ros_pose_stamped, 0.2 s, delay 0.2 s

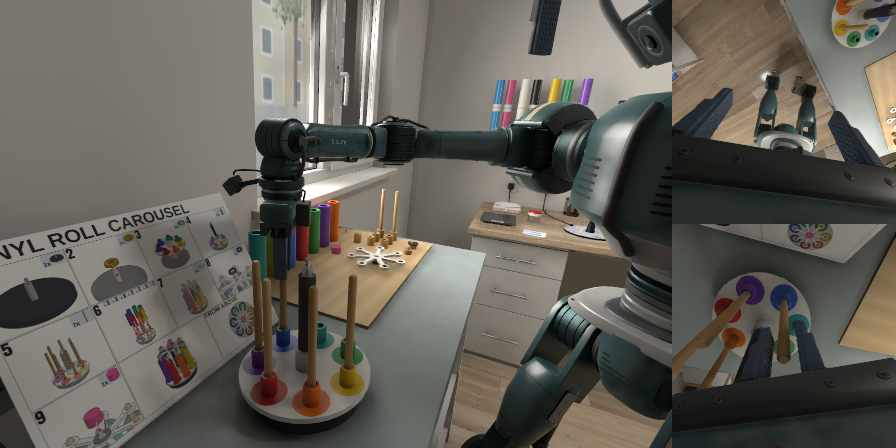R 603 -197 184, 0 0 -100, -34 -94 0, 26. L 401 114 503, 0 0 -100, 0 -100 0, 110. Base. Camera 699 343 426, -31 -91 -29, -95 32 4
right_pose: {position: {x: 0.6025, y: -0.1971, z: 0.1843}, orientation: {x: -0.985, y: 0.173, z: 0.001, w: 0.001}}
right_gripper: {position: 0.0259}
left_pose: {position: {x: 0.4007, y: 0.1145, z: 0.5027}, orientation: {x: 1.000, y: 0.001, z: 0.000, w: 0.000}}
left_gripper: {position: 0.1100}
base: {forward: 0.0000, left: 0.0000, turn_left: 0.000}

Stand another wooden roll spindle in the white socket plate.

right_pose: {position: {x: 0.6025, y: -0.1971, z: 0.1954}, orientation: {x: -0.985, y: 0.173, z: 0.000, w: 0.000}}
base: {forward: -0.0001, left: 0.0001, turn_left: 0.000}
